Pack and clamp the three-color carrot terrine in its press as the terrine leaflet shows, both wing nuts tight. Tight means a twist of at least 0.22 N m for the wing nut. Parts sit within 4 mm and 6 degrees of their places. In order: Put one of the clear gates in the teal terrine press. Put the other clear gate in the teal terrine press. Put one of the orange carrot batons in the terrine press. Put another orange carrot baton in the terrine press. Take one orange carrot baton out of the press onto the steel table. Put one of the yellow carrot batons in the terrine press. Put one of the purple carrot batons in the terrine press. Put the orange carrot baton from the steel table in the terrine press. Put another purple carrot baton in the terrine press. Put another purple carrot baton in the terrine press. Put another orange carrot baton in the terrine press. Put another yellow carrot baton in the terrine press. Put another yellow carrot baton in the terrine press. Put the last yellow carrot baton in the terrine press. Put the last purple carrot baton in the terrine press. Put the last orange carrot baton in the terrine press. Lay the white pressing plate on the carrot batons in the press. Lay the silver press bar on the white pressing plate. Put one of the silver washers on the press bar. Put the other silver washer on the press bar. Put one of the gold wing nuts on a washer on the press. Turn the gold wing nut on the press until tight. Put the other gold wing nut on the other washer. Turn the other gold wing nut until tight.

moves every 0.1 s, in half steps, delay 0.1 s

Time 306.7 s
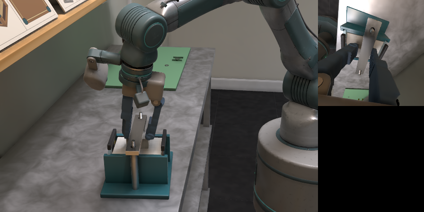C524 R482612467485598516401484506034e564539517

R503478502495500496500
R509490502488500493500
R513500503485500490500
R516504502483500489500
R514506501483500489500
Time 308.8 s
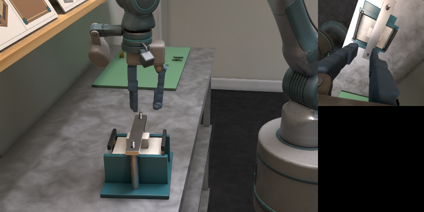C524 R486602484496600497400496495034e569530532

R518494619499474502500
R519498620499474502500
R519502620499476502497
R520506619499476502500
R522508617499476502496
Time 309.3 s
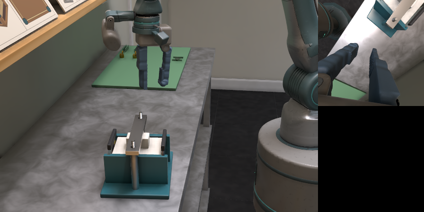C524 R490603517495600493404494472031e581523547

R520510619499476502500
R520512619499476502500
R523514618499476502500
R523514618499476502497
R523516618498476503500
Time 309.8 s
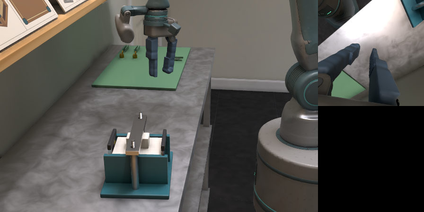C524 R495606549495599489414491450027e590520556

R520516619498476503500
R522516617499476502500
R522518617500476503497
R523518618500476503500
R523518618499476502500
